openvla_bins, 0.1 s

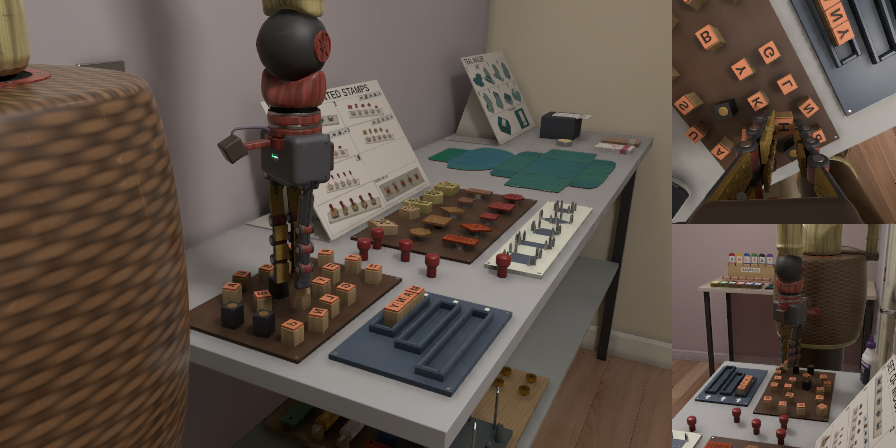R -51 58 835, -1 95 32, 53 27 -80, 19. Camera 395, 1 -95 -32

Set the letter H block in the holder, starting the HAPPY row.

148 126 130 128 116 124 22
